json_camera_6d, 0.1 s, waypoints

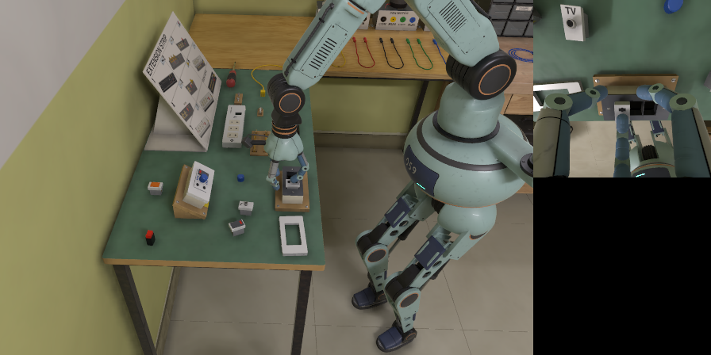R 41 2 1140, -1 75 67, 53 -56 64, 43, tips 0 -30 147, 26 15 147, -24 14 144. Base. Camera 1628, 2 -75 -66
{"arm": {"position": [0.041, 0.002, 1.140], "rotation": [-0.848, -0.356, 0.393, 0.530, -0.562, 0.635], "gripper": 0.043, "thumb": [0.000, -0.030, 0.147], "index": [0.026, 0.015, 0.147], "middle": [-0.024, 0.014, 0.144]}, "base": [0.000, 0.000, 0.000]}

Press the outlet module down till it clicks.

{"arm": {"position": [0.043, 0.016, 1.152], "rotation": [-0.855, -0.369, 0.365, 0.518, -0.556, 0.650], "gripper": 0.045, "thumb": [0.000, -0.030, 0.147], "index": [0.027, 0.015, 0.147], "middle": [-0.026, 0.015, 0.147]}, "base": [0.000, 0.000, 0.000]}
